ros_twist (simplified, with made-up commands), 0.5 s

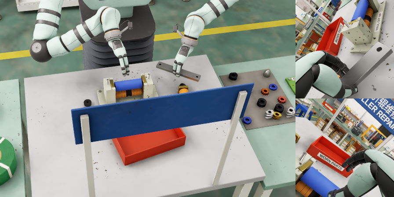R 421 -43 143, 27 14 -95, 96 -1 27, 55, tips 13 6 105, 18 73 106, 4 73 105. L 401 183 74, 0 0 -100, -81 59 0, 25, tips 13 -19 104, 18 -57 105, 4 -57 105. Base. Camera 1574 -273 1263, -65 19 -74, 22 97 5

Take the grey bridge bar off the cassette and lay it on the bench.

right_twist: {linear: {x: 0.000, y: 0.001, z: 0.000}, angular: {x: 0.00, y: 0.00, z: 0.00}}
right_gripper: {position: 0.055}
right_thumb: {thumb_x: 0.000, thumb_y: 0.000, thumb_z: 0.000}
right_index: {index_x: 0.000, index_y: 0.000, index_z: 0.000}
right_middle: {middle_x: 0.000, middle_y: 0.000, middle_z: 0.000}
left_twist: {linear: {x: -0.012, y: 0.056, z: -0.116}, angular: {x: -0.01, y: 0.00, z: -0.23}}
left_gripper: {position: 0.010}
left_thumb: {thumb_x: 0.000, thumb_y: 0.005, thumb_z: 0.003}
left_index: {index_x: 0.000, index_y: -0.005, index_z: 0.002}
left_middle: {middle_x: 0.000, middle_y: -0.003, middle_z: 0.001}
cmd_vel: {linear: {x: 0.000, y: 0.000}, angular: {z: 0.000}}
